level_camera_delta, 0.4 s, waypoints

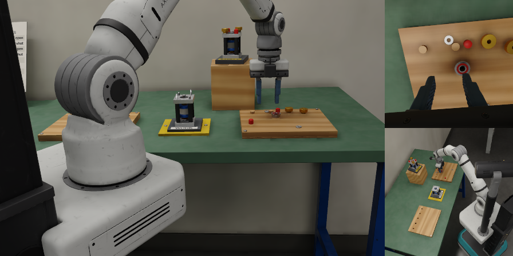R 218 305 1123, 0 100 0, 100 0 -8, 42. Base. Camera 383, -1 33 95, 100 4 0

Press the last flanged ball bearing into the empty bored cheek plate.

R526512502500501499500 B500500500
